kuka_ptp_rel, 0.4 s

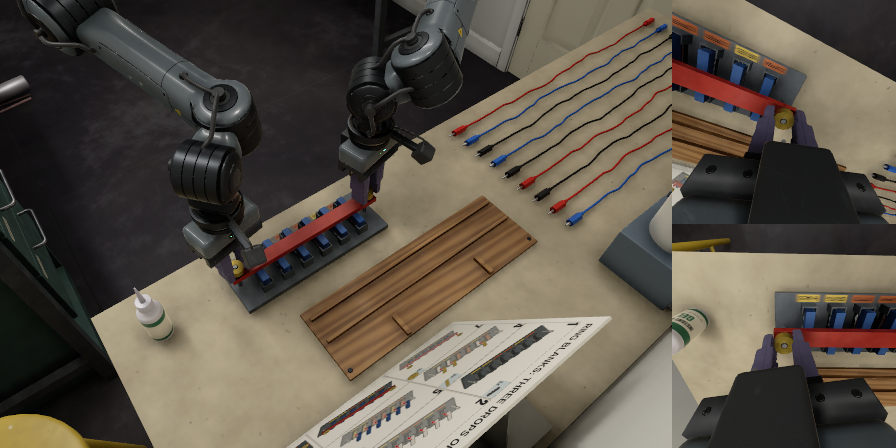R joints -10 -7 -25 92 67 -78 117, 316 -121 67, 0 0 -100, -34 94 0, 23. L joints 16 31 -58 97 -71 -58 -32, 278 132 68, 0 0 -100, -37 93 0, 25. Torso joints 757. Base. Camera 747 -177 710, -53 28 -80, 47 88 0

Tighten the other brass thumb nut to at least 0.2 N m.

R: PTP_REL {A1 0.00, A2 0.08, A3 0.02, A4 0.05, A5 0.11, A6 -0.03, A7 0.00}
R: GRIP(34.2)
L: PTP_REL {A1 0.00, A2 -0.08, A3 -0.29, A4 0.09, A5 0.35, A6 -0.47, A7 0.00}
L: GRIP(39.8)
